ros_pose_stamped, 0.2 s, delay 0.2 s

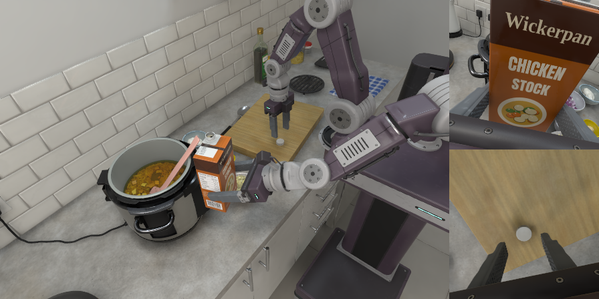R 41 -431 108, 0 8 -100, -100 9 0, 56. L 443 -347 239, 31 -85 -42, -94 -34 0, 91. Camera 755 32 807, -49 -55 -68, -67 73 -10
right_pose: {position: {x: 0.0407, y: -0.4313, z: 0.1076}, orientation: {x: -0.674, y: 0.738, z: 0.028, w: 0.027}}
right_gripper: {position: 0.0562}
left_pose: {position: {x: 0.4427, y: -0.3471, z: 0.2388}, orientation: {x: 0.692, y: -0.484, z: 0.440, w: 0.306}}
left_gripper: {position: 0.0912}

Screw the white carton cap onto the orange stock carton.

right_pose: {position: {x: 0.0407, y: -0.4301, z: 0.0965}, orientation: {x: -0.677, y: 0.735, z: 0.032, w: 0.032}}
left_pose: {position: {x: 0.4429, y: -0.3470, z: 0.2389}, orientation: {x: 0.692, y: -0.484, z: 0.440, w: 0.307}}
left_gripper: {position: 0.0817}
